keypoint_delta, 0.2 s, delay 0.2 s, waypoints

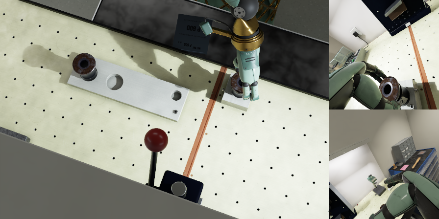R -70 742 711, 17 36 -92, -98 9 -15, 81, tips 13 -10 103, 18 89 104, 3 90 105. L 139 1094 380, 0 100 0, -26 0 96, 53, tips 13 -7 104, 17 -72 105, 3 -72 105. Camera 1182, -3 96 28, 100 3 0

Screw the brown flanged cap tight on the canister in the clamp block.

R500500499501500501501500501 L500500499501499495499499505t500500500i500505500m500505500
